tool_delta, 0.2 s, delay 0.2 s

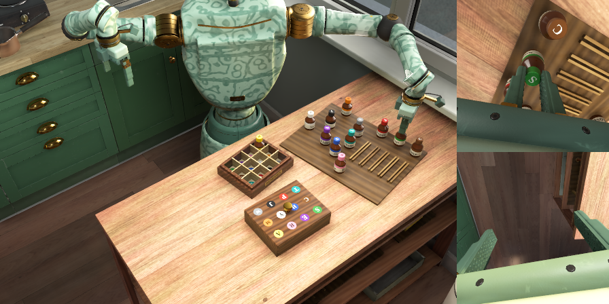R -389 908 1268, 0 100 1, 72 0 -69, 110. L 555 1142 1231, 0 100 1, -51 0 -86, 21. Base. Camera 1237, -3 71 71, 100 4 0

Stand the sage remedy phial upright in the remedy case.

R500500500 L482516428500500500491 B500500500
